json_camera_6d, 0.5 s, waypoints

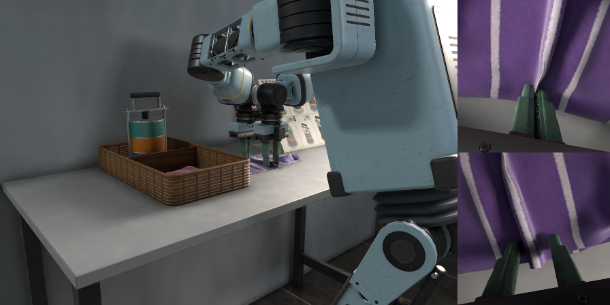R 134 27 1163, 2 97 23, 76 -16 63, 34. L 58 15 1246, 0 98 22, -76 14 -63, 3. Base. Camera 304, 0 -98 -22
{"right": {"position": [0.134, 0.027, 1.163], "rotation": [-0.652, -0.166, 0.740, 0.758, -0.165, 0.631], "gripper": 0.034}, "left": {"position": [0.058, 0.015, 1.246], "rotation": [0.647, 0.164, -0.744, -0.762, 0.145, -0.631], "gripper": 0.003}, "base": [0.000, 0.000, 0.000]}

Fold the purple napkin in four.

{"right": {"position": [0.132, 0.032, 1.163], "rotation": [-0.652, -0.165, 0.740, 0.758, -0.165, 0.631], "gripper": 0.034}, "left": {"position": [0.057, 0.020, 1.246], "rotation": [0.648, 0.163, -0.744, -0.761, 0.142, -0.632], "gripper": 0.000}, "base": [0.000, 0.000, 0.000]}
